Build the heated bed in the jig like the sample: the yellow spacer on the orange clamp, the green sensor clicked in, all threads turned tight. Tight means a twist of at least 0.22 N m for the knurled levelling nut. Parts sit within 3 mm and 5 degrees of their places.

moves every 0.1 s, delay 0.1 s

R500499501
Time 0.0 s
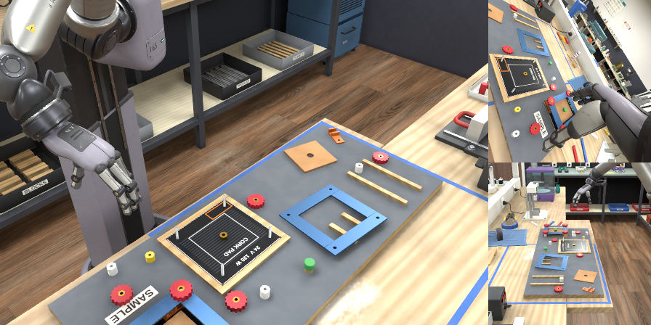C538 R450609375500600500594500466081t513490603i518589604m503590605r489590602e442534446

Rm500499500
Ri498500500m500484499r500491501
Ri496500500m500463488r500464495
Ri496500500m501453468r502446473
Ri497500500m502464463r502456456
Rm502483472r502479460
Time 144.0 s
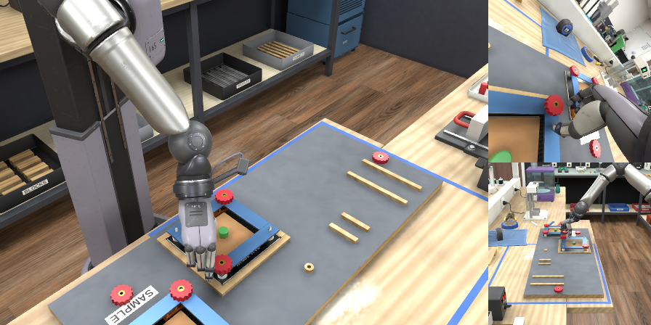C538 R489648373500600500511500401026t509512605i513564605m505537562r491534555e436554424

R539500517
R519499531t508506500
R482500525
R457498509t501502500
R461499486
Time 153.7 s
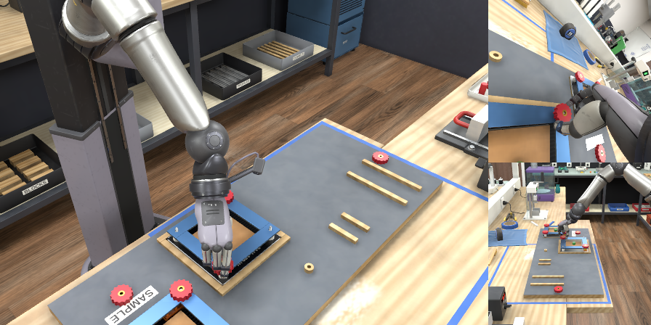C538 R492649376500600500511500401018t512519604i512561605m505537560r491534554e446550430

R499499501500501500500t503525492i503476492m500500497
R499499501500508500500t504527491i504474491r500500498
R499499501500515500500t505529490i505472490m500500497r500500498
R499499501500520500500r500500498
R500499501500522500500m500500497r500500498
R501499501500523500500
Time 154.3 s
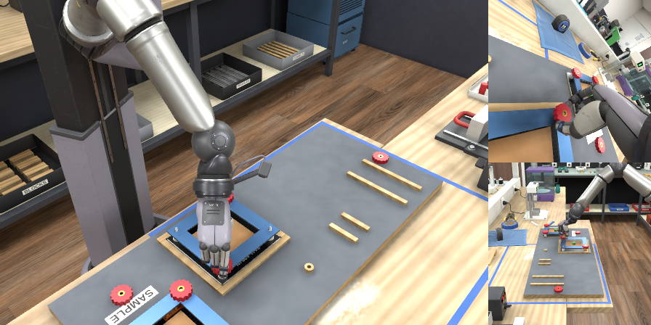C538 R491649376500600500493500400017t509519604i517560605m505537556r491534551e449552431

R501499501500523500500t508530489m500500498r500501498
R501499501500523500500t511530489m500501498r500501498
R500499502500522500500t512526491i498476491
R499499502500522500500t514528490i498474490r500501498e513510501
R500499502500522500500t515529489i499472489
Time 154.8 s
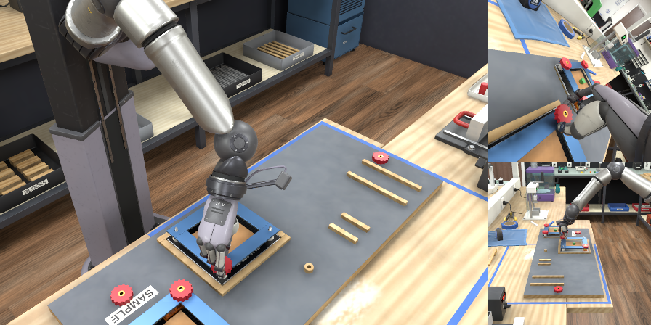C538 R492649376500600500460500409016t506520603i517560605m505538553r491535548e454556431

R500499502500523500500
R500499502501522500500
R500499502501518500500t516529489i501473490r500501500
R500499502500513500500
R500499502500510500500t517529489
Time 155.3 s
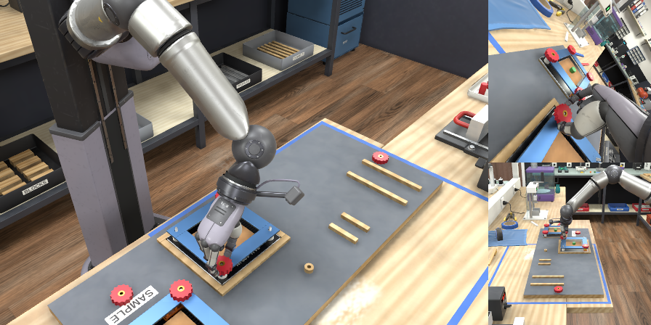C538 R491649376500600501434500425016t507520604i515560605m505538553r491536547e458560431

R500499502500508500500
R500499502500508500500
R500499502500508500500
R500499502500508500500
R500499502500508500500t515530488
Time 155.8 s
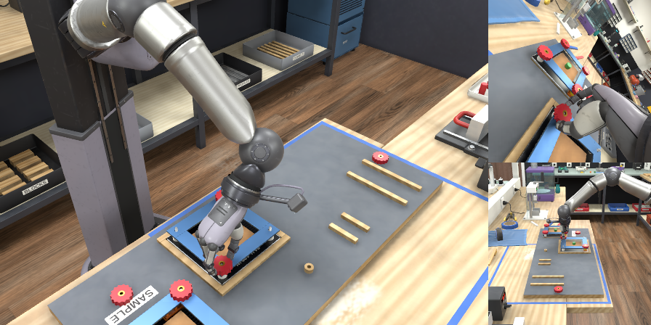C538 R491649376500600500425500433017t509520604i515560605m505538553r491537547e459562431

R500499502500508500500
R500499501500500500500
hold
hold
hold
